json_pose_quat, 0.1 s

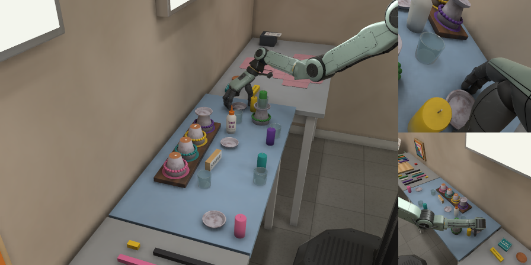R 705 -231 839, 0 0 -100, 73 69 0, 90, tips 20 1 149, 31 111 150, 9 111 150, -13 48 80. Base. Camera 151 1353 1699, 38 -77 -52, -90 -44 -1
{"arm": {"position": [0.705, -0.231, 0.839], "rotation": [0.000, -0.395, -0.919, 0.001], "gripper": 0.090, "thumb": [0.020, 0.001, 0.149], "index": [0.031, 0.111, 0.150], "middle": [0.009, 0.111, 0.150], "ring": [-0.013, 0.048, 0.080]}, "base": [0.000, 0.000, 0.000]}

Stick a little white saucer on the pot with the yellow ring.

{"arm": {"position": [0.705, -0.231, 0.840], "rotation": [0.001, -0.394, -0.919, 0.001], "thumb": [0.020, 0.002, 0.149], "index": [0.031, 0.110, 0.150], "middle": [0.008, 0.111, 0.150], "ring": [-0.013, 0.048, 0.079]}}
